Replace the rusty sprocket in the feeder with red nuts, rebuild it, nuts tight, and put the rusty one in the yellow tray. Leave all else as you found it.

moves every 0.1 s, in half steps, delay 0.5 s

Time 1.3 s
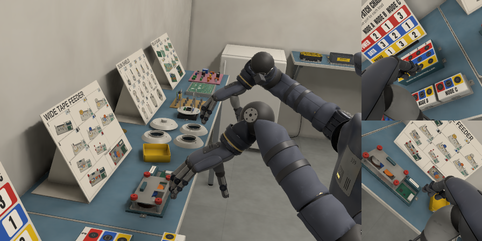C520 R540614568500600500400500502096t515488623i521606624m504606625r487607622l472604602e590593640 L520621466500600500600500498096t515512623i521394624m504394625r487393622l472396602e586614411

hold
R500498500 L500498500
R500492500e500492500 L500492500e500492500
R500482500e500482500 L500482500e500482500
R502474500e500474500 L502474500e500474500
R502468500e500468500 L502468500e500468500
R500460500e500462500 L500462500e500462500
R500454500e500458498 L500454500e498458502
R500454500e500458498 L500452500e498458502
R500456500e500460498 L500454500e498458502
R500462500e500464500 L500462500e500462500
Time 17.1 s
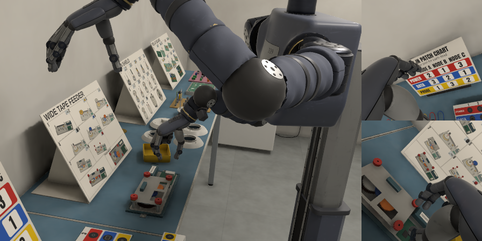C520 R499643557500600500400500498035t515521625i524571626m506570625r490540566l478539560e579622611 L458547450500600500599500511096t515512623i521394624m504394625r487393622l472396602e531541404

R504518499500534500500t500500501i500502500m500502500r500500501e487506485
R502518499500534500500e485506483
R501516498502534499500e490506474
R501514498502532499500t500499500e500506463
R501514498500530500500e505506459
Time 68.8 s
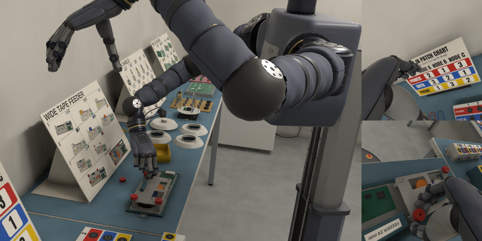C520 R483661561500600501529501404025t515527624i524567625m506567625r490539563l479539558e519584639 L458547451500600500599500511096t515512623i521394624m504394625r487393622l472396602e531541404

R502500499500584500500r500501501e587576486
R500500500502590501500r500501501
R498500501502598501500l500500501
R498500501501604502500
R500502500501608502500
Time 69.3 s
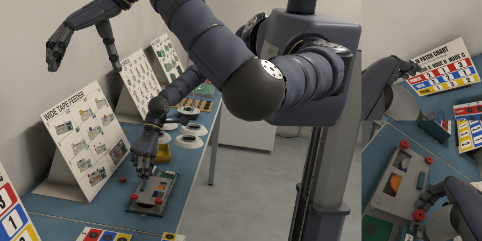C520 R483660560500600500452500412025t515527624i524567625m506567625r490539565l478539559e535590646 L457547451500600500599500511096t515512623i521394624m504394625r487393622l472396602e531541404

R500502500502608499500
R501500498501608498500
R501500498501608498500e515558361
R501502498503608497500e493540367
R501502498503600497500e477524382
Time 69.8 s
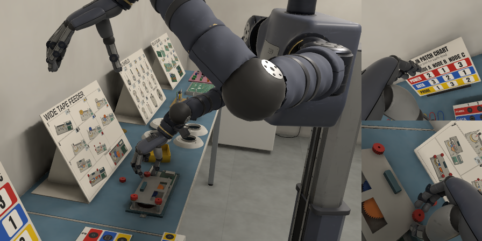C520 R483660560499600499401499485025t515527624i524567625m506567625r490540566l478539560e556613630 L458547451500600500599500511096t515512623i521394624m504394625r487393622l472396602e531541404

R501500496502562499500
R503500497502522499500
hold
R502500499
Rt500504500i500496500m500496500
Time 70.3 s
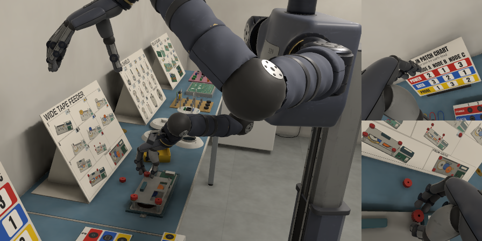C520 R483660560500600499434500575025t515527624i524567625m506567625r490540566l478539560e559626596 L458547450500600500599500511096t515512623i521394624m504394625r487393622l472396602e531541404

Ri500495500
R499500498499496498500t500504500i500495500m500495500
R500500500500486500500t500504500i500496500m500496500
R501500502500474500500t500506499i499497499m500497499l501500499
R501500502500450500500t501515495i499493497m500494497r500500497l501500497
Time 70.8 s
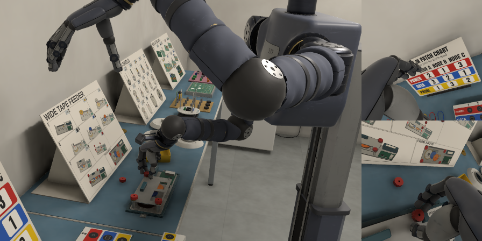C520 R483660560500600500442500581024t515527624i524566625m506566625r490540566l478539560e558627592 L458547451500600500599500511096t515512623i521394624m504394625r487393622l472396602e531541404

R501500502500426500500t502521492i498490496m500492495e504478595
R501500502500408500500m500492496r500500497
R501500502500396500500t501522491i498489496m500491496r500500497l501500498
R501498502498392501500t501522491l501500498e471430633
R498498501498390501500t501522491i498488496r500500497l500500498
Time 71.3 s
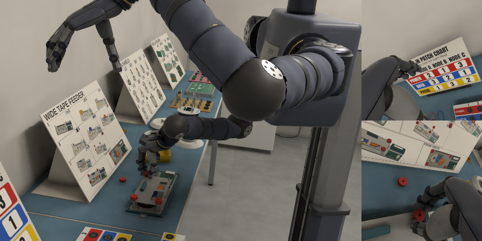C520 R483660560500600500425500566015t516532624i524561625m506561625r490540565l479539559e559626599 L458547450500600500599500511096t515512623i521394624m504394625r487393622l472396602e531541404

R500500500498388499500r500500497l500500498
R500500500498392499500l500500498
R500500500498402499500r500501497l500501498
R500498500499414498500
R500498500500420500500t501521492i498489496l500501498e425432515
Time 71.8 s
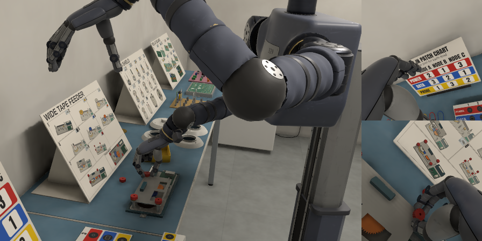C520 R483661560500600501403500477013t516533623i524562625m506561624r490540561l479539555e553610632 L458547451500600500599500511096t515512623i521394624m504394625r487393622l472396602e531541404

R500500500498420501500e422436503
R499500502498422499500t501520492r499501499l500501499
R499500502499418498500
R500498500500408500500
R499498498500400500500t501521492r500502499
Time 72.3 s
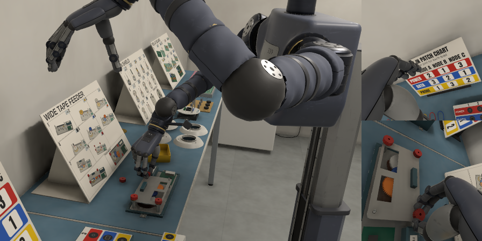C520 R483661560500600501458501409013t516533623i523561625m506561624r491541557l479541552e534589646 L457547451500600500599500511096t515512623i521394624m504394625r487393622l472396602e531541404

R499500498499394498500e436510435
R499500498499390498500
R501498498500390500500
R501498498502390499500
R501500498502390499500e447492422
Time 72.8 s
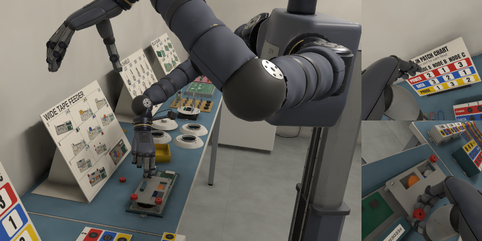C520 R483661561499600500538501408013t516533623i523562625m506561624r490542556l478541551e519586637 L458547451500600500599500511096t515512623i521394624m504394625r487393622l472396602e531541404

R501500498500390500500
R501498498501388502500
R502498499502406501500
R502498499502450499500
hold
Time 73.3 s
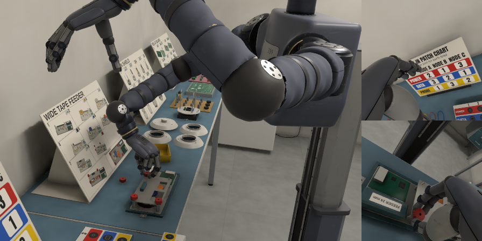C520 R482661560500600499599500486013t516533623i523562625m506561624r490543556l478542551e502586617 L457547450500600500599500511096t515512623i521394624m504394625r487393622l472396602e531541404

hold
hold
hold
R502500499501502502500t500518494i499490497m500492497
R502500499501506502500t500507498i500496499m500497499
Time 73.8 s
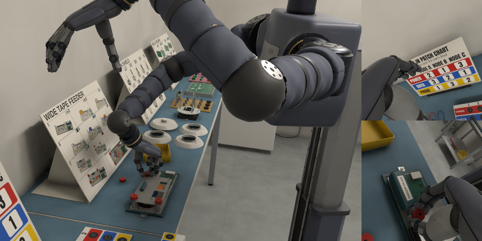C520 R482660560501600500588500548013t516533623i523562625m506561624r490543556l478542551e497584607 L457547450500600500599500511096t515512623i521394624m504394625r487393622l472396602e531541404

R501498502500522500500t500499500i500501500m500501500
R501498502500540500500t500498500i499502500m500502500e507500517
R500500500500564500500t500498500i499504500m500503500
R500500500498584501500t501498500m500503500
R501500502498596501500i500502500
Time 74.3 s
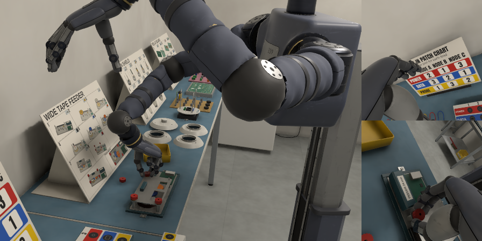C520 R483660560500600500589500546014t515533624i524562625m506561624r490543556l478542551e497584608 L457547450500600500599500511096t515512623i521394624m504394625r487393622l472396602e531541404

R501500502500602500500t500498500r500499501l500499501e542504569
R502500501500606500500t500498500m500501500r500499502l500499504
R502500501498606501500i500501500m500501500r500498506l500499503
R501500502498606501500t500498500r500499504l501498505e561494576
R500498500499604502500r500499507l500500503
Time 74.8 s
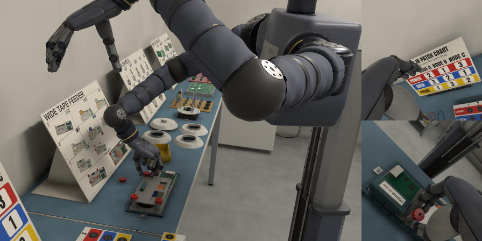C520 R482660560500600500598500483021t516529624i523566625m506565625r490543556l478542551e503586618 L457547450500600500599500511096t515512623i521394624m504394625r487393622l472396602e531541404

R502498499499598502500r500499505l500500503
R504500499498592501500t500499501m500501501l500500502
R504500499500586500500e561514533
R502500499500580500500r500500501l501500501e568532520
R502500499501576502500l501500501
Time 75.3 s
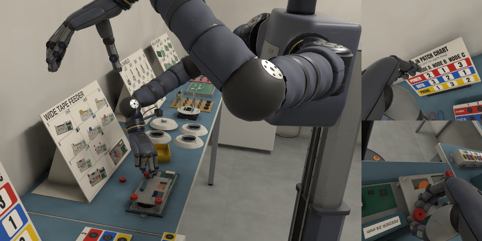C520 R482660561500600501538501408025t515527624i523567625m506567625r490541562l478539556e518585637 L458547451500600500599500511096t515512623i521394624m504394625r487393622l472396602e531541404

R502500499501576502500
R501500498498578501500e559550489
R501500496500580500500
R501500498502592501500
R499500498501604502500
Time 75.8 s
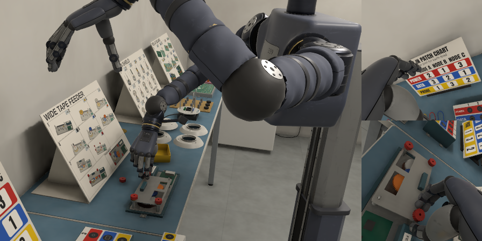C520 R483660561500600501460501408026t515526625i523567625m506568626r490540566l479540559e534589646 L458547451500600500599500511096t515512623i521394624m504394625r487393622l472396602e531541404

R500500500501608502500
R500500500502608499500
R499500498502606499500e527572374
R501502496502606499500
R501502496501608498500e499544363
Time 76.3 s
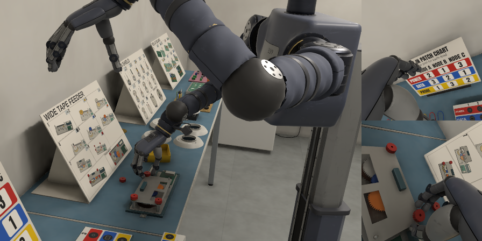C520 R483660560500600500405500468026t515526625i523567625m506568626r490540566l479539559e551607636 L458547451500600500599500511096t515512623i521394624m504394625r487393622l472396602e531541404

R503502495501596498500
R503500495502556499500
R501500496502518499500
R500500500501502498500
hold
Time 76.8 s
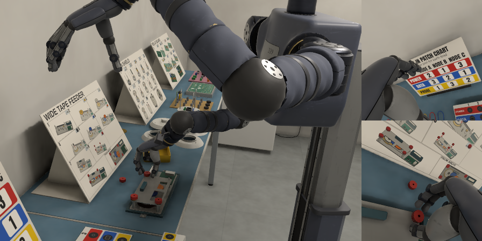C520 R483660561500600499429500571026t515526625i523567625m506568626r490540566l479539559e558625602 L458547450500600500599500511096t515512623i521394624m504394625r487393622l472396602e531541404

Rt500506500i500496501m500494500
hold
R501500498500496500500t500506500i500495500m500494500
R502500499500486500500t500504499i500497499m500497499
R500500500500472500500t501510497i500495498m500495497r500500498l500500499
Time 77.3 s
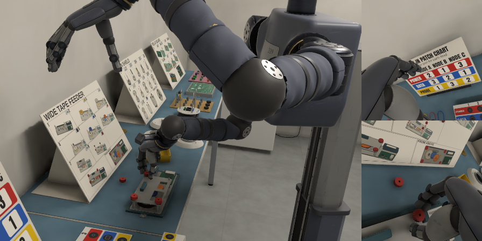C520 R483660560500600500442500581026t515526625i523567625m506568626r490540566l479539559e557627593 L458547451500600500599500511096t515512623i521394624m504394625r487393622l472396602e531541404

R500500500500448500500t501516495i499492497m500492496r500500497l500500497
R501500502500424500500t501515495e503478597
R501498502498406501500t501517494i499492498m499491497r500500497
R501498502498396501500t501518493m499491496r500500497l501501498e485442631
R500498500500392500500i499492497l501501498
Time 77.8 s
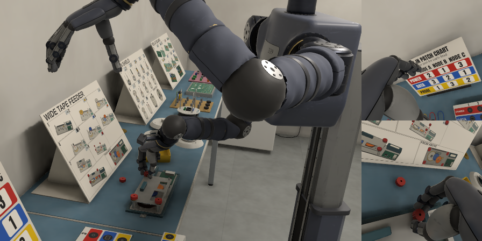C520 R483660560500600500433500574015t516532624i523562625m506562625r490540566l479539559e558626597 L458547450500600500599500511096t515512623i521394624m504394625r487393622l472396602e531541404

R498498501500390500500t500516494r500500497l501501498
R500498500498390499500l500500498
R500498500498392499500t500517494r500500497l500500498
R500498500498404499500t500519493i498491497m500490496l500500498
R498498501498416499500t500521492r500501498l500501498
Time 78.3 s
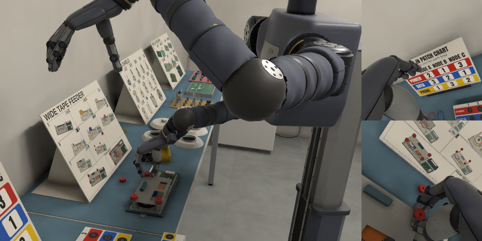C520 R483661560500600501400500495013t517534624i524561625m506561625r490540561l479540555e555614627 L458547451500600500599500511096t515512623i521394624m504394625r487393622l472396602e531541404

R500498500498420499500t500519493m500491496e423430516
R498498501498420501500t500515495i499493498m500492497r499501499e420434502
R496498501500422500500t500514496i499494499m500493497r499501499l500501499
R498498501500418500500t500516495i499493498m500492497
R499498498499408498500t500517494i498491497m500491496r500501499
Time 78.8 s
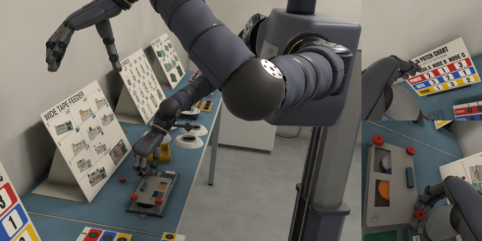C520 R483661560500600501446501416013t516533624i524561625m506561625r490540558l479541552e537592645 L457547451500600500599500511096t515512623i521394624m504394625r487393622l472396602e531541404

R499498498499398498500t500518494r500502499
R499498498499392498500t499511496i499495498m500494497
R499498498499390498500t499512496e434504427
R501498498500390500500t499513496i499494498m500493497
R501498498500390500500t500517494i499492498m500491497
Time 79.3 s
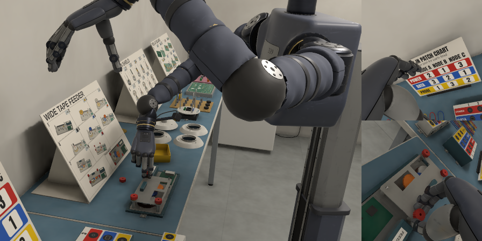C520 R483660561499600501521501402013t516533624i524561625m506561625r490542556l478542551e521584640 L458547450500600500599500511096t515512623i521394624m504394625r487393622l472396602e531541404

R501498498502390499500t500520493i499491497m500490496e448492421
R501498498502390501500
R501498498502390501500t500519493
R501498498502410499500t500518494i498493498
R501498498502454499500t500517494m499491496
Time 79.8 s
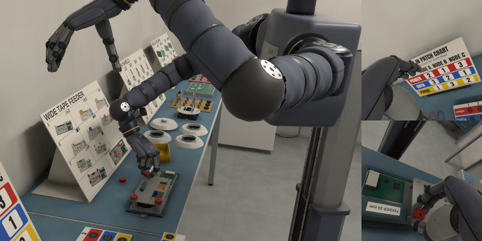C520 R482660561500600499595500468014t516533624i524561625m506561625r490543556l478542550e505586621 L457547450500600500599500511096t515512623i521394624m504394625r487393622l472396602e530541404

Rt500514496i498494499m499492497
R501498502500498500500t500512496i499495498m499494497
Rt499510497i499496499m500494498
R502500499t499510497m500495498
R502500499500502500500t500505499i500498500m500497499
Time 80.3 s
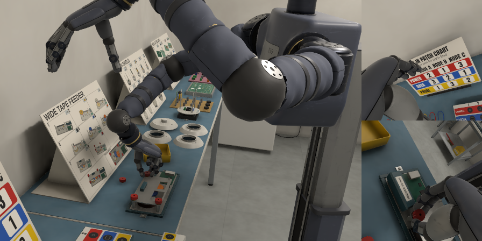C520 R482660560500600500588500548013t515533624i524561625m507561625r490543556l478542550e497583607 L457547450500600500599500511096t515512623i521394624m504394625r487393622l472396602e531541404

R502500499500504500500t500501500i500499500m500499500
R502500499500512500500t500499500i500501500m500501500
R500500500500528500500t500498500i500503500m500503500
R500500500500550500500t500497500i500504500m500504500e509502524
R500500500500572500500t500496500i500504500m500504500
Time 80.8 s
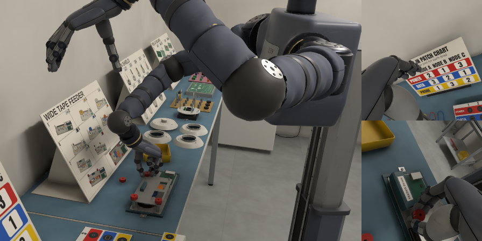C520 R483660560500600500588500548014t515532624i523562625m506562625r490543556l478542550e497583607 L458547450500600500599500511096t515512623i521394624m504394625r487393622l472396602e531541404

R501498502498590501500
R501500504498600501500r500498504l500498504
R501500504500604500500l501497504e545502570
R501500502500606500500r500498507l500499504
R500500500501606502500r500500504l500500502
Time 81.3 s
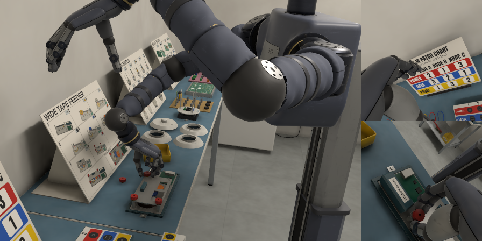C520 R483660560500600500599500513022t515528625i524565626m506566626r490543556l478542550e499585612 L458547450500600500599500511096t515512623i521394624m504394625r487393622l472396602e531541404

R502500499501606502500r500500504l500500502
R502498501498602501500r500500502e561486568
R502500501498596501500r500500502l500500502
R502500499499590502500r500500502
R503500497499582502500l500500502e553506533
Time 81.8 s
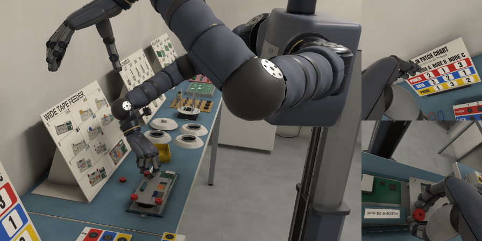C520 R483660561500600501565501424025t515526624i524567626m506567626r490541562l478540555e512586631 L458547451500600500599500511096t515512623i521394624m504394625r487393622l472396602e531541404

R503500497498576501500r500499501e565534517
R504500499500576500500r500499501e566546506
R502500499500578500500l501500501
R499500498501578502500
R499500498501584502500
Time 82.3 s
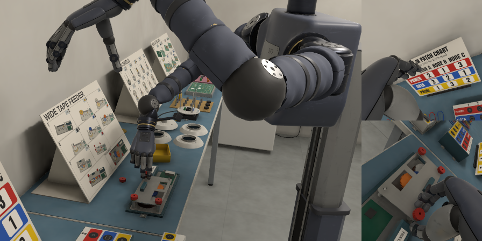C520 R483660561500600500482500402026t515526624i524567626m506567626r490541565l478540558e527584645 L458547451500600500599500511096t515512623i521394624m504394625r487393622l472396602e531541404

R499500498500598500500l500499501
R499500498502606499500
R499500498502608499500
R501500498502608499500
R502502499502608499500
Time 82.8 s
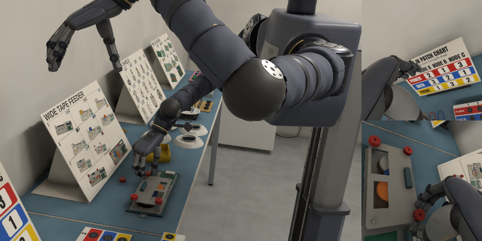C520 R483660560500600500420500440026t515526624i524567626m506567626r490540566l479540559e544598643 L458547451500600500599500511096t515512623i521394624m504394625r487393622l472396602e531541404

R501502498502606499500e508554367
R501500496502606499500
R501498496504582499500
R503500495503540497500
hold
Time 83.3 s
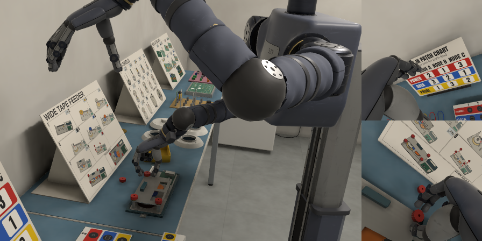C520 R483660561500600499407500536026t515526624i524567626m506567626r490540566l478539560e557621615 L458547451500600500599500511096t515512623i521394624m504394625r487393622l472396602e530541404

hold
R502500499
Rt500505500i500494500m500494500
hold
R499500498500492500500t500505500i500494500
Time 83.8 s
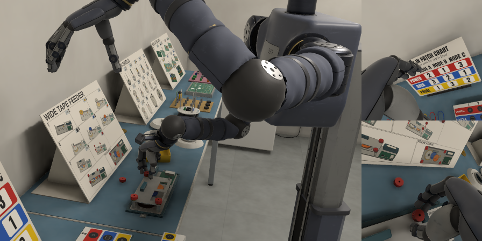C520 R483660560500600500442500581026t515526624i524567626m506567626r490540566l478539560e556626594 L458547450500600500599500511096t515512623i521394624m504394625r487393622l472396602e531541404

R500500500498482501500t500503499i500498499m500498499
R500500500498462501500t501511497i499494498m500495498r500501498l501501498e502492549
R500500500500438500500t502519494i498491497m500492496r500500497
R501500502500416500500t502519493i498490497m500491496l501500497
R501500502500400500500t501519493r500500497l501500497e494452624
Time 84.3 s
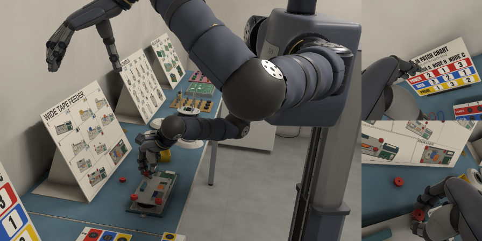C520 R483660560500600501440500580017t515530625i524562626m506562626r490540566l478539560e556626595 L458547450500600500599500511096t515512623i521394624m504394625r487393622l472396602e531541404

R500498500500394500500t501518494i499489497r500500497
R500498500498392499500t500517495r500500497l500500498
R500498500498390499500t500516495i499490497r500500497l500500498e451406612
R500500500500390500500t501515495i498491497m500493497l500500498
R500500500498396499500t502512496i498493497m500494498r500501497l500501498
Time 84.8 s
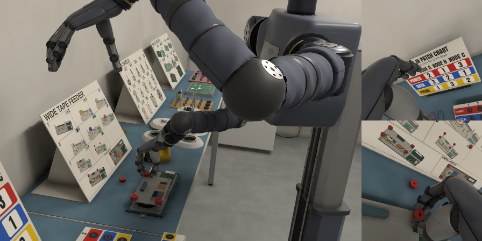C520 R483660560500600501404500528013t516533624i523562626m506561625r490540563l479539557e556620618 L458547450500600500599500511096t515512623i521394624m504394625r487393622l472396602e531541404

R501500502498408499500t502510497i498495498m500495498l500501498
R501500502498418499500t503509498m500496499r500501498l500501498
R500500500498422499500t503510497m500494498e425434507
R499500502500424500500t503512497i499494498r499501499l500501499e426444494
R499500502500424500500
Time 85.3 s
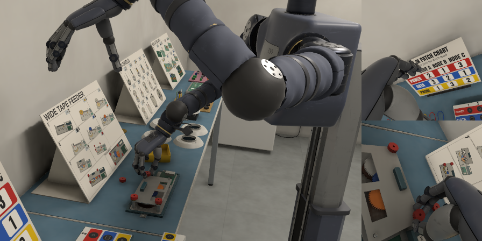C520 R483660560500600501427501432013t514532624i524560625m506561625r490540559l479540553e542596643 L457547451500600500599500511096t515512623i521394624m504394625r487393622l472396602e531541404

R500500500499416498500i499493498r499501499
R500498500499406498500t501511497r500501499
R500498500499398498500
R500500500500392500500t501509497r500501499
R499500498500390500500i499494498m499495498e435504425
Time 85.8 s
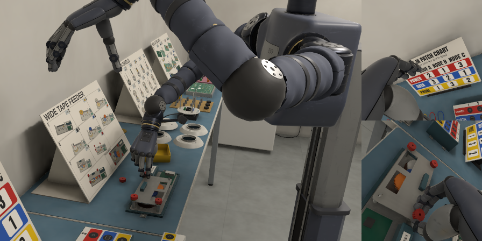C520 R483660561499600501493501400014t516533624i524562625m507561625r490542557l478541551e524582644 L458547450500600500599500511096t515512623i521394624m504394625r487393622l472396602e531541404

R499500498500390500500t501508497
R500498500500390500500t501509497
R502500499502390499500t501512497i499493498m500494498e452490426
R500500500502390499500t501515495i498492497m500493497
R499500498500392500500t502517495i498491497m500492497
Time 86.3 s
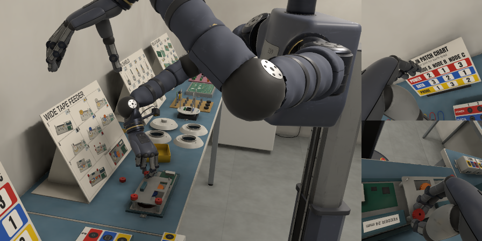C520 R483660560499600500578500437014t516532624i524561625m506561625r490543556l478542551e509585628 L457547451500600500599500511096t515512623i521394624m504394625r487393622l472396602e531541404

R499500498500424500500t502516495m500493497
Rt502515495
R500500500501494502500
Rt501514496i499492498
R500500500t501512497i499493498m500494498
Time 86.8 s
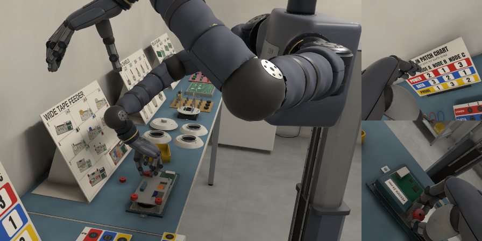C520 R483660560500600499593500536013t515532624i524561625m506560625r490543556l478542551e497583609 L457547450500600500599500511096t515512623i521394624m504394625r487393622l472396602e531541404

R500500500500502500500t501505499i499497499m500497499
R500500500500504500500t500499500i499500500m500501500
R500500500500518500500t500498500i500502500m500502500
R501500502500536500500t500497500i500503500m500503500
R501500502500558500500t500497500i500504500m500504500e511502526
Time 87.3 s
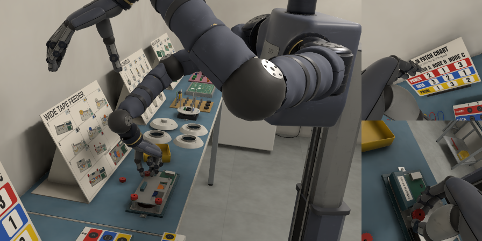C520 R483660560500600500587500549013t515532624i524561626m506561625r490543556l478542551e496583607 L458547451500600500599500511096t515512623i521394624m504394625r487393622l472396602e531541404

R500500500500578500500t500497500
R501500502500592500500m500503500r500500503l501498502
R501500502498600501500i500501500r500499504l501497503
R501500502498606501500t500499500r500498507l500499504e548504576
R502500501498606501500l500499503
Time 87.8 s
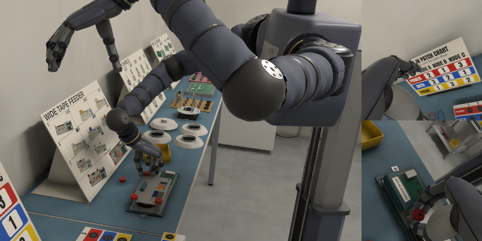C520 R483660560500600500597500523020t515529624i524565626m506564626r490543556l478542551e498583611 L458547450500600500599500511096t515512623i521394624m504394625r487393622l472396602e531541404

R502500501498606501500r500500504
R502500501498606501500r500500502l500500502
R502498499498600501500r500500502l501500502e555482563
R502498499500594500500
R502500499501588502500r500500502l501500502e549492540
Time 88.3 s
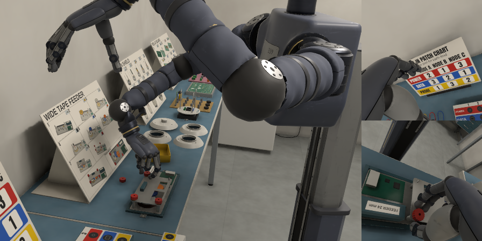C520 R483660560500600501575501434025t515527624i524567626m506567626r490541562l478540555e510585629 L458547451500600500599500511096t515512623i521394624m504394625r487393622l472396602e531541404

R504500499499582502500r500499501l500500502e558518527
R503500497498578501500e568542514
R503500497500580500500e582566497
R501500498500586500500e586576482
R502500499501592502500
